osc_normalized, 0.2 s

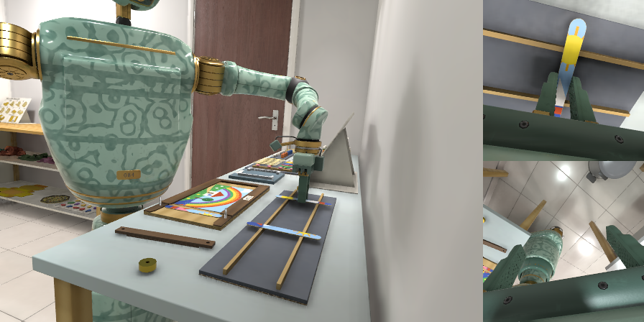R 529 -355 324, 0 0 -100, 0 -100 0, 110. L 382 407 29, 0 0 -100, -62 79 0, 17. Base. Camera 946 -106 240, -86 48 -16, 48 87 5

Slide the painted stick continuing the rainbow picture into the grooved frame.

[0.000, 0.000, 0.000, 0.000, 0.000, 0.000, -1.00, -0.007, -0.049, 0.163, 0.000, 0.001, -0.295, 0.78, 0.000, 0.000, 0.000]
